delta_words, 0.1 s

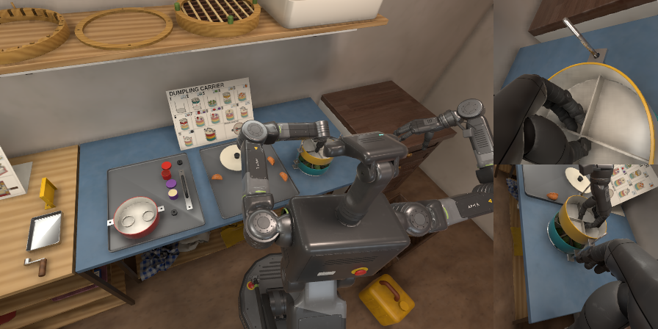R 707 714 704, 0 100 0, -97 0 25, 96, tips 15 -12 123, 21 106 124, 4 106 125, -13 107 122, -28 104 102. L 391 874 815, -1 100 1, -48 0 -88, 13, tips 15 -32 124, 24 -60 125, 6 -60 125, -10 -43 56, -22 -41 51. Base. Camera 985, 4 78 63, 100 -5 0

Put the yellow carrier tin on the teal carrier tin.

R right 0 tipaway 0t500500500r500500500l500500500 L down 5 close 12t501483495i499507497m499508497r500500500l500500500 B500500500
